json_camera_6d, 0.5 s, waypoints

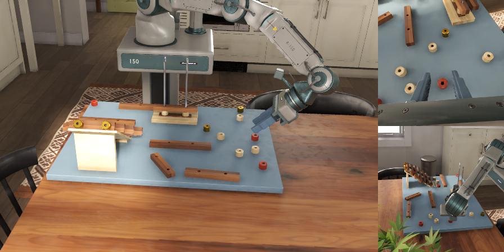R 199 -3 1205, -72 52 46, 21 -47 86, 38. Camera 1402, 3 -88 -48
{"arm": {"position": [0.199, -0.003, 1.205], "rotation": [-0.667, -0.710, -0.227, 0.209, -0.470, 0.857], "gripper": 0.038}}

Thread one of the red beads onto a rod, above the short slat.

{"arm": {"position": [0.197, 0.027, 1.223], "rotation": [-0.667, -0.710, -0.227, 0.209, -0.470, 0.858], "gripper": 0.038}}
